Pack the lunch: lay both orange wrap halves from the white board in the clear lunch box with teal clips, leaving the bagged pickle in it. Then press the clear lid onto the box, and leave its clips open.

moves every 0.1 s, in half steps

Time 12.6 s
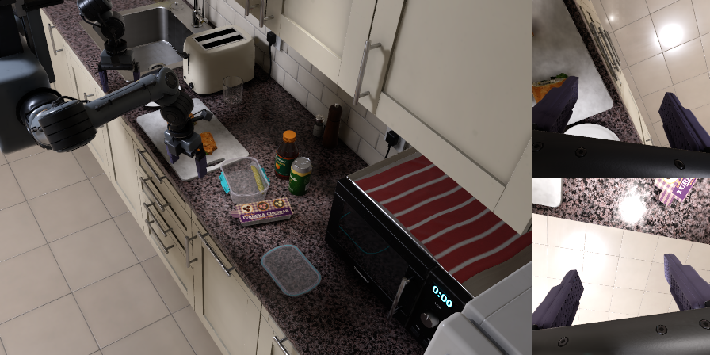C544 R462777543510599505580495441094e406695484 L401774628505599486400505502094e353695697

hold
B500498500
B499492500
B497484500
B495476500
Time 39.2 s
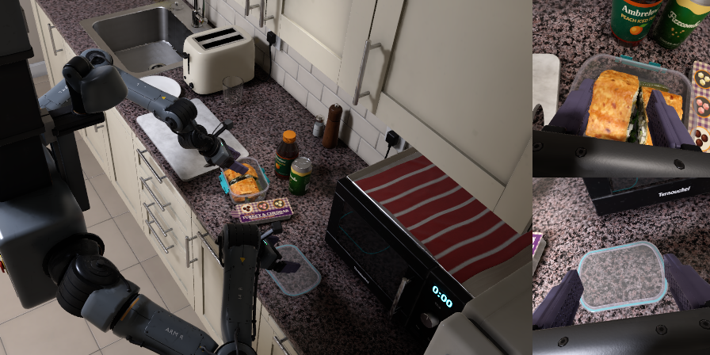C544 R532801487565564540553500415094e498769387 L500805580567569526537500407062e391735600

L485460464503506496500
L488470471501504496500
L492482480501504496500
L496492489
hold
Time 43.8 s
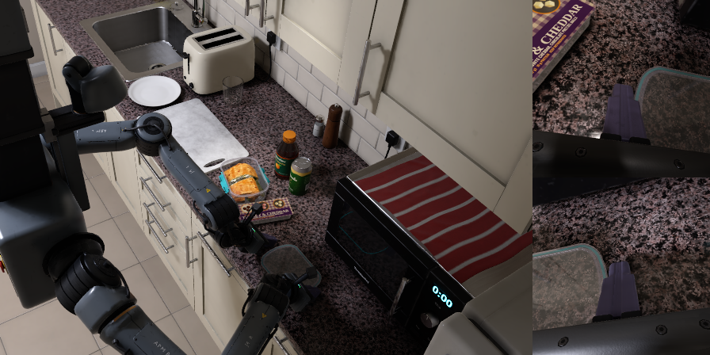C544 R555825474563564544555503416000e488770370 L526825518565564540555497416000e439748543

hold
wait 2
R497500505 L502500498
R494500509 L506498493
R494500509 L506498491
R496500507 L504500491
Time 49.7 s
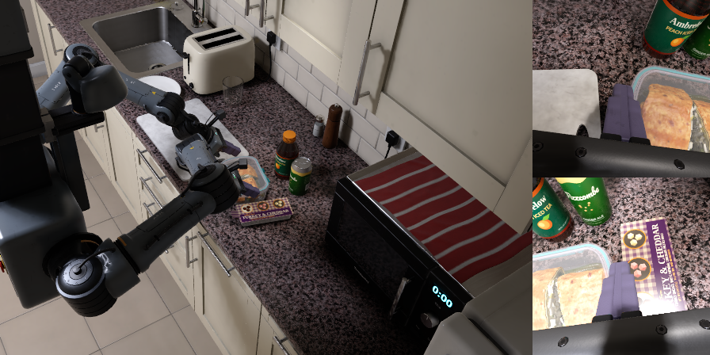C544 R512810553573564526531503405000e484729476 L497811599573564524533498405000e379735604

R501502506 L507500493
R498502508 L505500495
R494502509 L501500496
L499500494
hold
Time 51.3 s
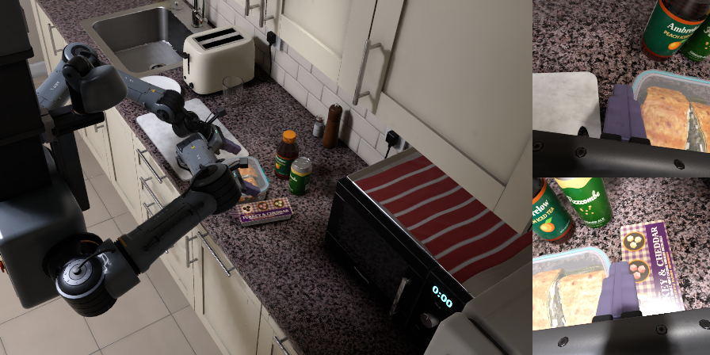C544 R513808553572564527532504405000e485728475 L497808600573564522532497405000e378734604

R492496521 L508496479
R494504517 L506504481
R498508512 L502510488
R499510506 L501512494
R498510502 L500510498
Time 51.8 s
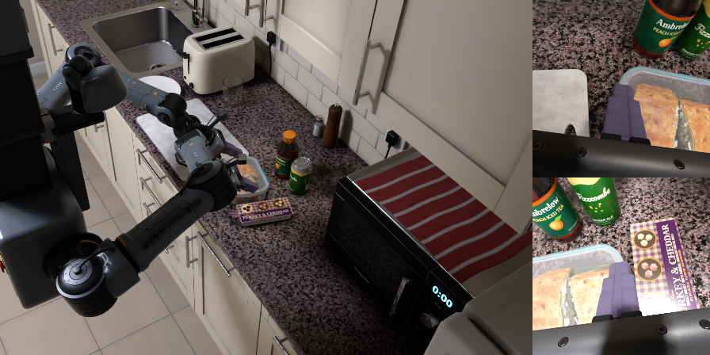C544 R511809557572564527532504405000e482729478 L498809596573564522532497405000e381735603

R500510500 L500508500
R498512498 L498512500
R497514495498500502500
R497516495 L496514499
hold
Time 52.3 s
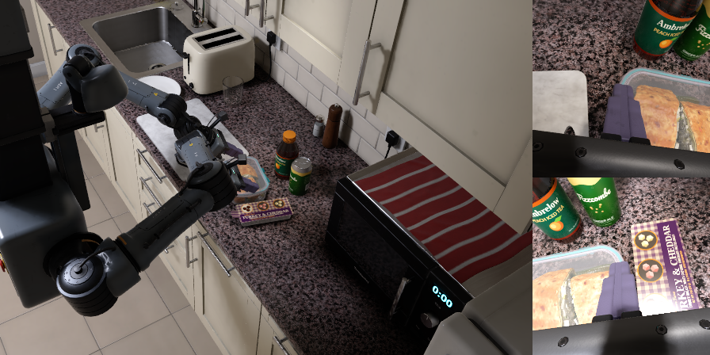C544 R512810557573563527532504405000e482730478 L499810596574563523532497405000e381735603

hold
hold
R495514495
R495504495 L495500497
R495494495 L495492497
R498492498 L496490497
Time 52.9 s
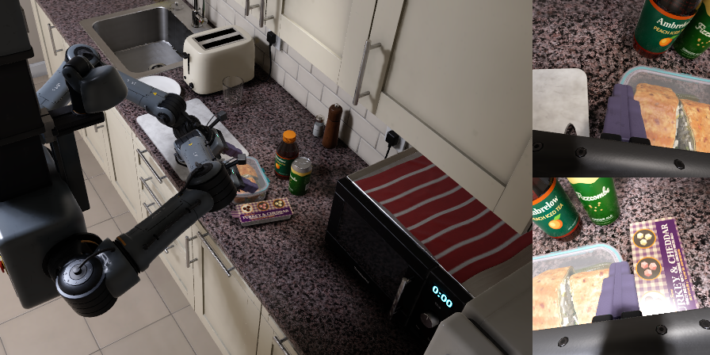C544 R511809557572564526532503405000e482730478 L498809596573564522532497405000e380735603

L502492500
hold
hold
R500496500500500500540 L500496500500500500540
R498488498500500500540 L498488500500500500540
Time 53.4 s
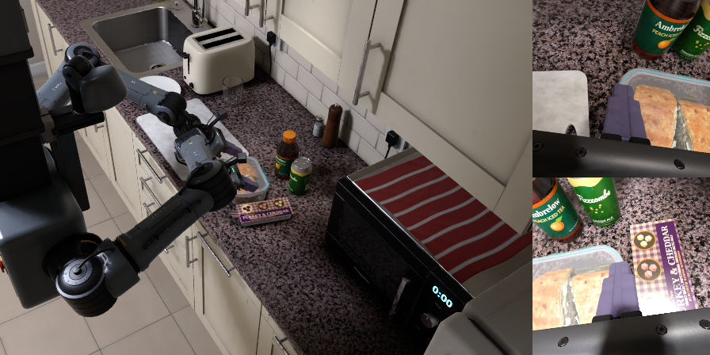C544 R511808557572564526532503405000e482729478 L498808596573564522532497405000e380734603

R493476493500500500540 L489476502500500500540
R487466485500500500540e493460494 L479466504500500500540
R475454474500500500540e486434491 L464454507500500500540e458474504
R467444464500500500540e479420485 L451446508500500500540
R460440455500500500540e467408483 L441442510500500502540
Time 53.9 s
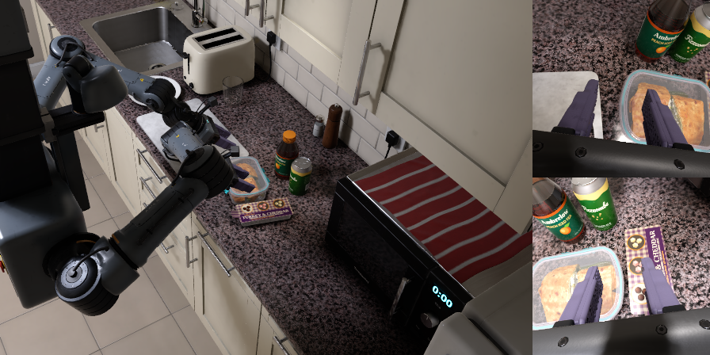C544 R505796550572564527532504405053e480715475 L489796598573564523532497405059e371729605

R455440450500502500540e455400479 L434440511500500502540
R459446453500502502533e449408479 L439444510500500500528
R466454458e462430478 L449454510
R475466470e475456483 L464468505
R485480483e482474488 L479480504
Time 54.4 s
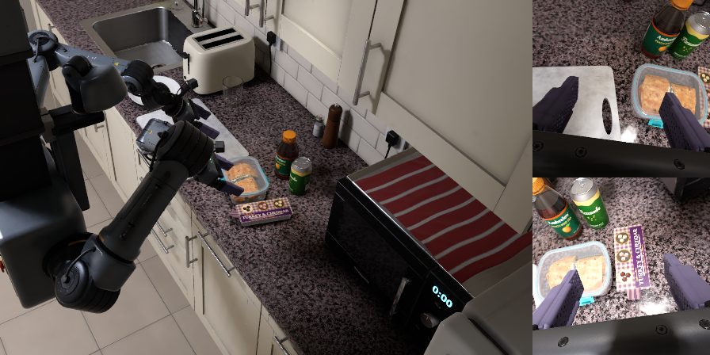C544 R496783540572564527532504405094e469694469 L475783600573564522532497405094e354726605

R491490492e489486496 L489490502
hold
hold
hold
hold
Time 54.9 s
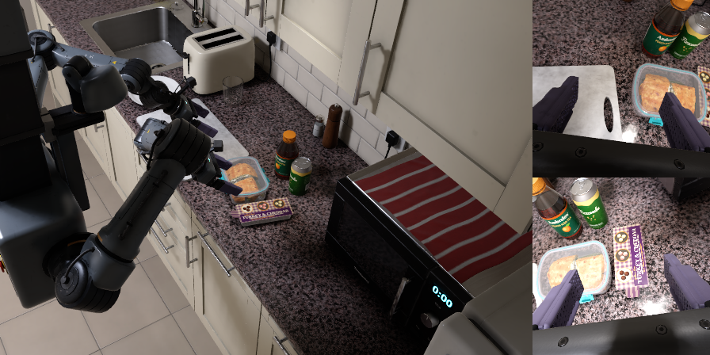C544 R495782539572564526531504405094e468692469 L474782600573564522532497405094e352726605

hold
hold
hold
hold
hold
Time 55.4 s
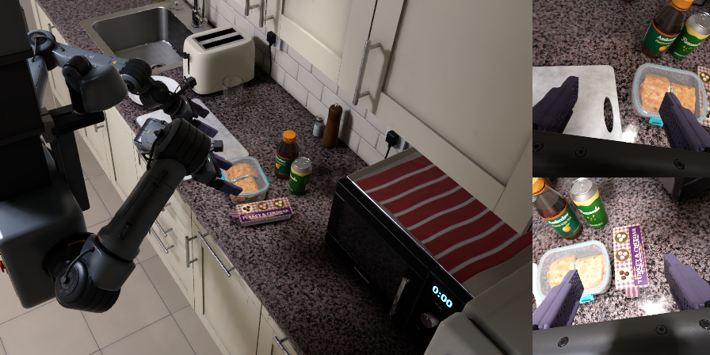C544 R495782539572564526531504405094e468692469 L474782600573564522532497405094e352726605

done
